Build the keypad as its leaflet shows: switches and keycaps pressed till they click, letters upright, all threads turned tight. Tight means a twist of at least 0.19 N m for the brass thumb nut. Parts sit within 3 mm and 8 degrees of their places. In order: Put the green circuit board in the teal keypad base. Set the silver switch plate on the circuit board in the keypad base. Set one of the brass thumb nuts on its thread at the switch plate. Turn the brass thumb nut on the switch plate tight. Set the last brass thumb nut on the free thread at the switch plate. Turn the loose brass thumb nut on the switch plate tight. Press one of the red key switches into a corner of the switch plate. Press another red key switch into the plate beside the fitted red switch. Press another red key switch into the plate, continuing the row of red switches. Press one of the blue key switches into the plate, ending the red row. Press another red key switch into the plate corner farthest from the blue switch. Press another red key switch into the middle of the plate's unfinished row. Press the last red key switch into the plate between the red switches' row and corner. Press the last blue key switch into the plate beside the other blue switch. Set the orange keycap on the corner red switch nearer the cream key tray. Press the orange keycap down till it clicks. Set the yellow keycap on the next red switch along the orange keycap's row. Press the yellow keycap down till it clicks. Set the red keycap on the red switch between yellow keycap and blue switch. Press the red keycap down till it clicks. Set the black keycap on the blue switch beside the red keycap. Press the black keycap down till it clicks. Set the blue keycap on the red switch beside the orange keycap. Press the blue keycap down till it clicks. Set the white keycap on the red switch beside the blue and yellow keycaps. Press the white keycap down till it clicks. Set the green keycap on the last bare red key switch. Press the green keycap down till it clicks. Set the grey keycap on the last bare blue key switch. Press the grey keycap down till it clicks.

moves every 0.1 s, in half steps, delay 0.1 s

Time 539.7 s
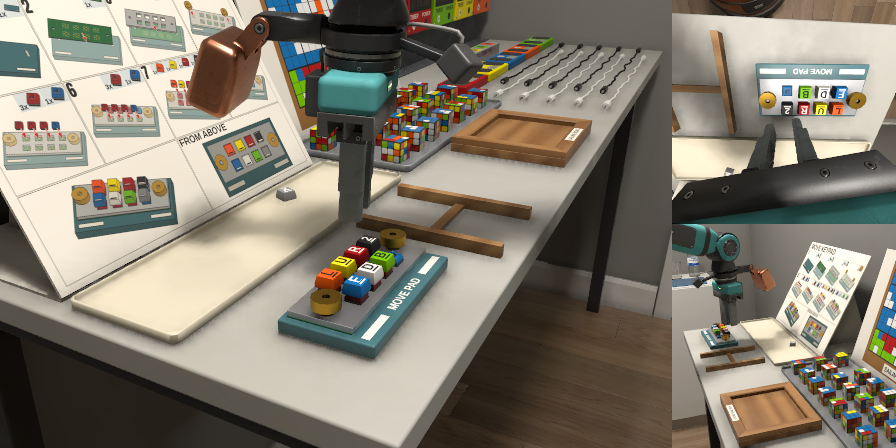C524 R499560394495600501481500402024

R433508647499412516500
R431514649498412518500
R434518642497416516500
R440518632495422514500
R453516605497438512500
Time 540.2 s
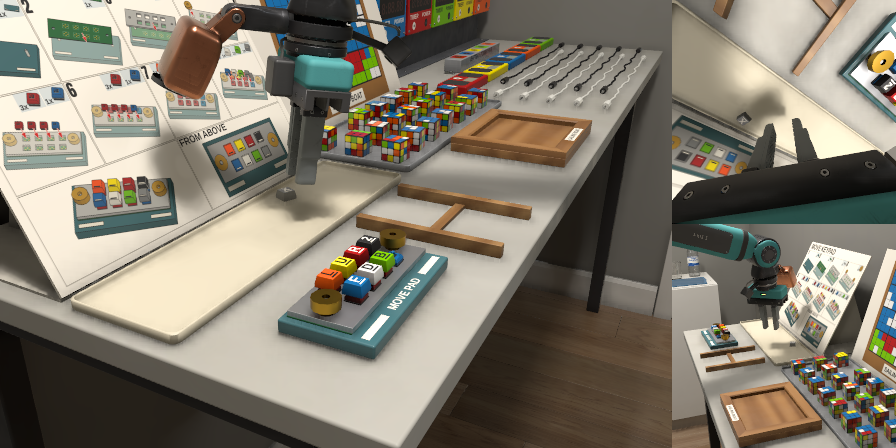C524 R484563426485599492544499410024

R467510575497454508500
R482504542
hold
R499498506500496502500
hold
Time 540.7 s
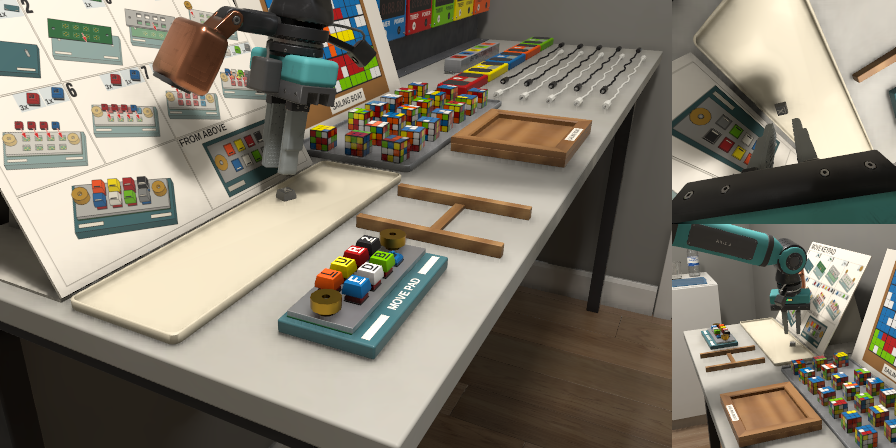C524 R479565435484598487561500421024

hold
hold
R504510500
R504524500500498500500
R504532500
R502532500
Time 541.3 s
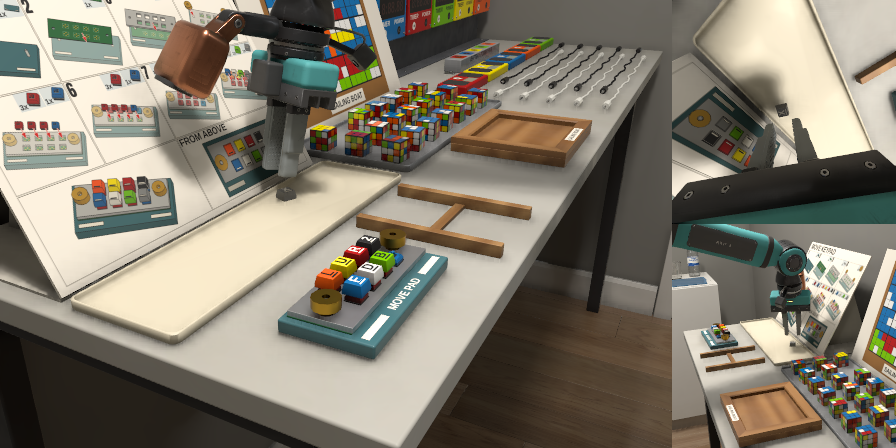C524 R479566436483598487561500421024

R502522500
R502514500
hold
hold
hold
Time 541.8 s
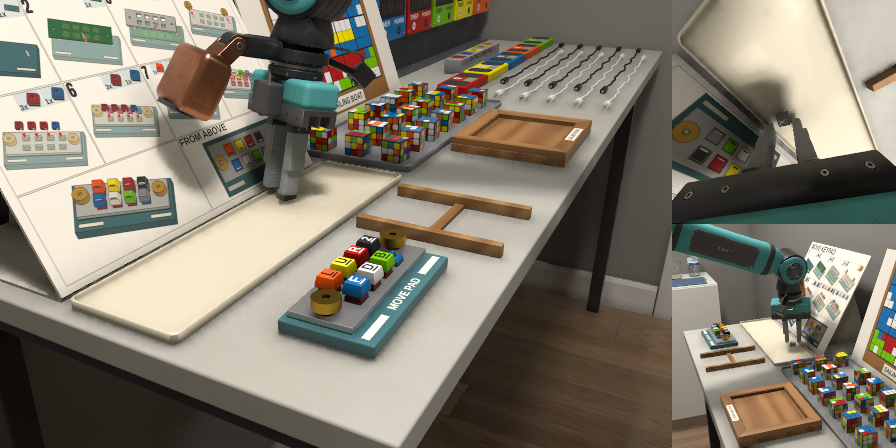C524 R479571436484598487562500421024

hold
R504498498
R504500498500500500489
hold
R502498500
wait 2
